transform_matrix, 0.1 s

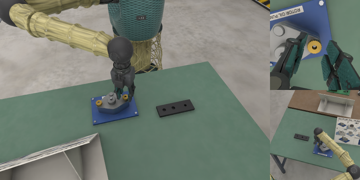R 731 -140 100, 1 0 -100, 40 92 1, 38. Camera 1170 -133 664, -63 5 -78, 11 99 -2
matrix: -0.916 0.401 0.015 0.731 0.401 0.916 0.001 -0.140 -0.013 0.007 -1.000 0.100; gripper: 0.038

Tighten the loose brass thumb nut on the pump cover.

matrix: -0.999 -0.032 0.019 0.731 -0.033 0.999 -0.002 -0.141 -0.019 -0.003 -1.000 0.100; gripper: 0.034
